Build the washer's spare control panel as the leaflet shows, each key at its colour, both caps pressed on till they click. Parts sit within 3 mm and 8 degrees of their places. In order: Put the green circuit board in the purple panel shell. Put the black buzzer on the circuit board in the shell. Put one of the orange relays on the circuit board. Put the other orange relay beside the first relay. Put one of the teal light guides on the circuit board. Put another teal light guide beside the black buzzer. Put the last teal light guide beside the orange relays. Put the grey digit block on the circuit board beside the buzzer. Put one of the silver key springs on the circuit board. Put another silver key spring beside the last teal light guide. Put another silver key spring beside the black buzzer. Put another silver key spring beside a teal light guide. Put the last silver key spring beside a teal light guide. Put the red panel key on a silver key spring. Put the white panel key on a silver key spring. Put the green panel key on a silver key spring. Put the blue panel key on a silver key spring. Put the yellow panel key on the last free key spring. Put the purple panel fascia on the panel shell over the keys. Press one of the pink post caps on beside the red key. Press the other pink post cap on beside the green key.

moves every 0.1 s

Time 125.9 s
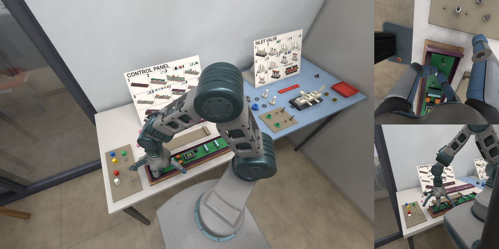C553 R472677323500600500515500599006t500488657i607500650m500513658r393500651e519558314 E477552

Rt500496500m500504500
Rt500496500m500504500
R500499500t500497500
R500497500
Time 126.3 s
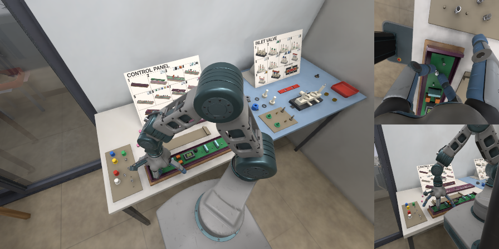C553 R472677323500600500515500599013t500484657i607500650m500516658r393500651e519558314 E477552

R499489500t500499500i506500497m500501500r494500497
R495480500500498500500i510500493r490500493
R482476499500490500500t500499500i512500491r487500491
R468478497500482500500r490500492
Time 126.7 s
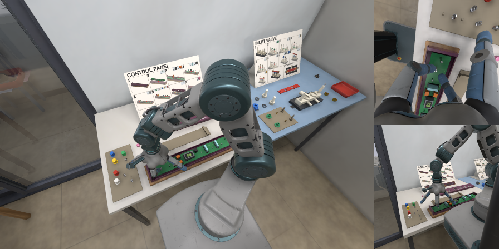C553 R469670323500600500509500600015t500483657i616500645m500518658r384500645e521556314 E477552

R455488496500476500500i506500495r492500494
R450498496500473499500i505500496r496500496
R448504496500472500500
R449505496500473500500
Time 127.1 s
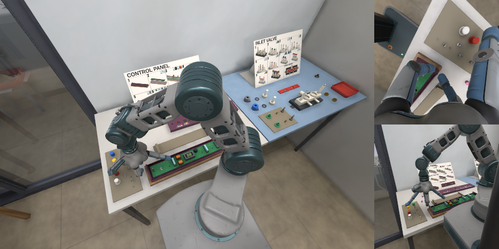C553 R449668321500600499471501596016t500483657i623500640m500518658r377500639e507559316 E477552

R455505496500475501500r499500499e465518502
R461505496500479501500i501500499
R474507498501486501500
R485509499501492501500
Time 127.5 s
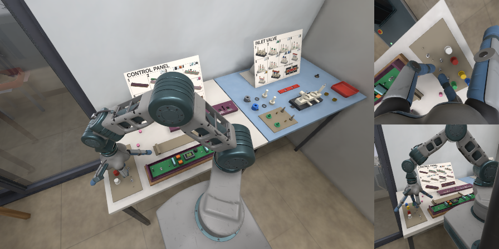C553 R433670320501600500444501583016t500483657i624500639m500518658r376500638e493566317 E477552

R494507500500496501500
R499504500
hold
R500501499
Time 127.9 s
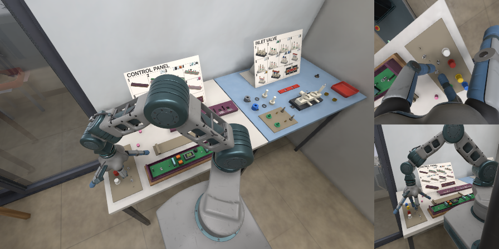C553 R431672320500600500441500580016t500483657i624500638m500518658r376500638e491567317 E477552

hold
hold
hold
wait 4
R498508498
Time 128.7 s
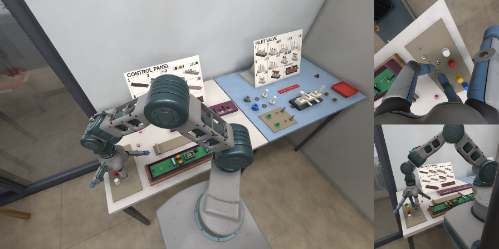C553 R431672319500600500441500581016t500483657i624500638m500518658r376500638e491567317 E477552

R496516497
R496521497
R497521498
R499517499
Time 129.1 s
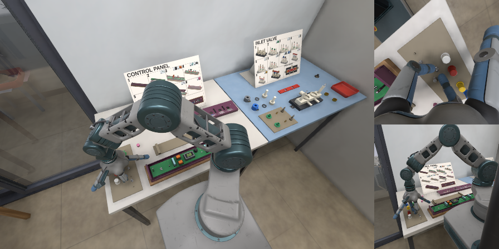C553 R430681318500600500441500581016t500483657i624500638m500518658r376500638e487571316 E477552

R500512500
R501507500
hold
R500500500
hold
Rt500505500m500494499
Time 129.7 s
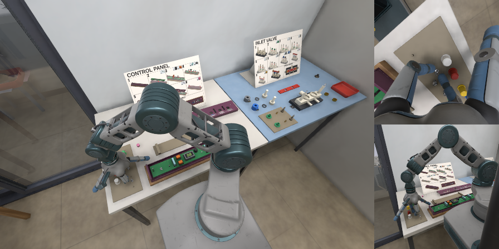C553 R430684318500600500441500581016t500483657i624500638m500518658r376500638e485572316 E477552

hold
Rt500505500m500494500
Rt500505500m500495500
Rt500502499m500498499
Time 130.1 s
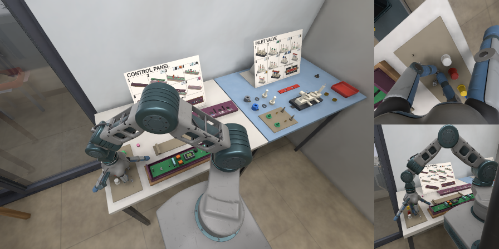C553 R430684318500600500441500581006t500487658i624500638m500513658r376500638e485572316 E477552

Rt500504497i498500502m500494496r502500502
Ri495500504r505500504
Rt500505498i493500506m500492496r507500506
Ri493500505r507500505
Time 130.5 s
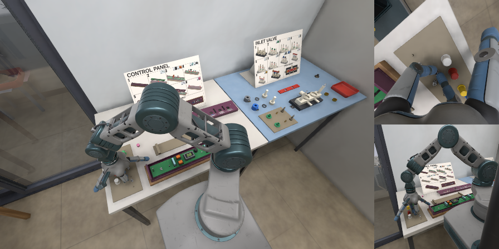C553 R430684318500600500441500581005t500488657i620500642m500512657r380500642e485572316 E477552

R500498500i493500505r507500505
R501488500i493500505r507500505
R505477501i494500504r506500504
R516468504500498500500i494500504r506500504
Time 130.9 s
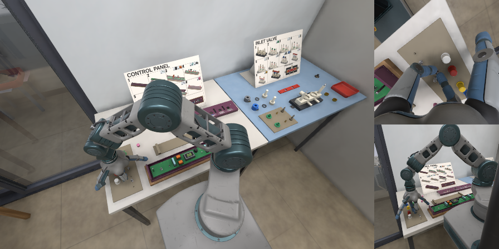C553 R431679318500600500441500581005t500488657i612500648m500512657r388500648e488570316 E477552

R529466507500497500500
R541474510500495500500
R549486512500494499500
R553494513500494499500
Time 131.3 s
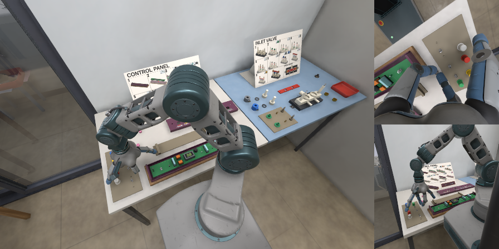C553 R446668322499600500436500576005t500488657i608500650m500512657r392500650e504560317 E477552

R554496513500494499500
R555496514500494499500e543489496
R553497513500494499500
R548500510500494499500
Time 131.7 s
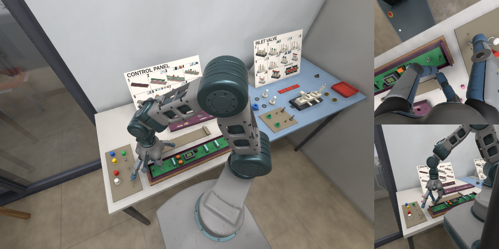C553 R469667328499600500429500570005t500488657i608500650m500512657r392500650e523554315 E477552

R539504508500495499500
R526509503
R513512498
R504511497
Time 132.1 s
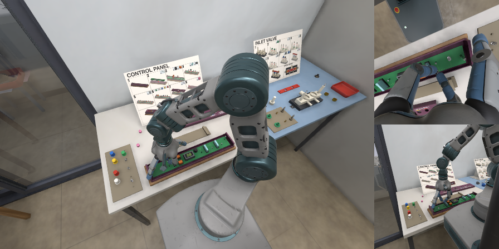C553 R481670329500600500426500567005t500488657i608500650m500512657r392500650e529553314 E477552

R501507498
hold
hold
hold
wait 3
